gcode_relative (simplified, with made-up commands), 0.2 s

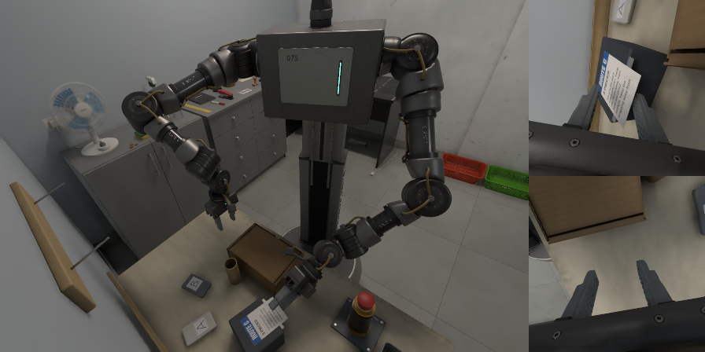R 402 -250 137, 3 -1 -100, 94 -34 3, 51. L 608 20 90, 75 -51 -42, -35 24 -91, 44. Base. Camera 907 176 831, -71 -35 -62, -37 92 -10

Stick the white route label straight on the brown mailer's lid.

T2 G91 G1 X0.0 Y0.0 Z0.0 A0.0 B0.0 C0.0 S4.2
